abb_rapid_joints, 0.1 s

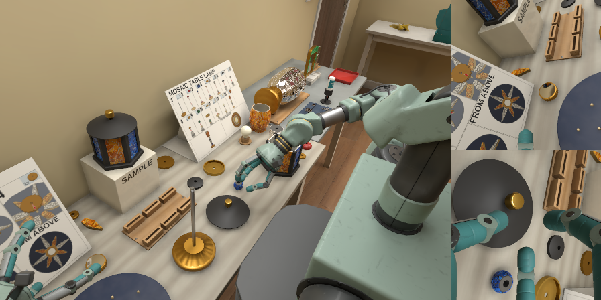R joints 101 84 -121 132 -93 30 -147, 394 -241 114, 39 66 -64, 91 -20 35, 38, tips 0 -27 147, 24 14 146, -24 14 146. L joints 30 53 -2 99 -93 86 -162, 518 287 238, 41 -86 -30, -91 -42 -2, 142, tips 0 82 147, 71 -41 147, -71 -41 147. Torso joints 277. Base. Camera 85 393 767, 41 -68 -60, -84 -55 4
T_ROB_R: MoveAbsJ [100.9,84.5,-120.9,132.2,-93.4,30.2,-147.2], vmax, fine, tool0;
T_ROB_R: g_MoveTo 38.5;
T_ROB_R: Set_thumb [0.0,-27.2,146.6];
T_ROB_R: Set_index [23.7,13.6,146.3];
T_ROB_R: Set_middle [-23.6,13.7,146.4];
T_ROB_L: MoveAbsJ [29.6,52.7,-2.0,98.8,-92.8,86.4,-162.3], vmax, fine, tool0;
T_ROB_L: g_MoveTo 142.1;
T_ROB_L: Set_thumb [0.0,82.0,146.6];
T_ROB_L: Set_index [71.1,-41.0,146.5];
T_ROB_L: Set_middle [-71.1,-41.1,146.5];
Set_torso [276.8];
Set_base [0.0,0.0,0.0];

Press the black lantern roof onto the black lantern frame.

T_ROB_R: MoveAbsJ [94.8,79.9,-123.0,131.3,-99.4,18.1,-141.1], vmax, fine, tool0;
T_ROB_R: g_MoveTo 38.6;
T_ROB_R: Set_index [23.4,13.1,146.1];
T_ROB_R: Set_middle [-23.7,13.7,146.3];
T_ROB_L: MoveAbsJ [29.5,52.7,-1.9,98.9,-92.8,86.4,-162.3], vmax, fine, tool0;
Set_base [0.0,-0.2,0.0];
